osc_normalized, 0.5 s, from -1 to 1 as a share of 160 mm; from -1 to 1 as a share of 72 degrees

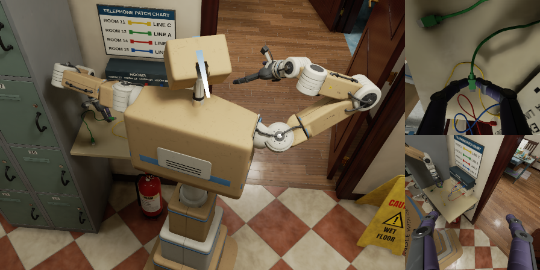R 248 -124 587, 48 64 -60, 84 -53 12, 126, tips 0 -74 146, 0 74 147. L 275 553 81, 14 -25 -96, 86 51 -1, 8, tips 0 12 145, 0 -13 146. Base. Camera -798 -248 1383, 64 18 -74, 32 -95 4

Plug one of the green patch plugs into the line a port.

[-0.002, -0.001, 0.000, 0.000, 0.000, 0.000, -1.00, 0.000, 0.000, 0.000, 0.000, 0.000, 0.000, 0.253, 0.039, -0.019, 0.001, 0.003, 0.556, 1.00, 0.000, 0.000, 0.000, 0.000, 0.000, 0.000, 0.000, 0.000, 0.000]
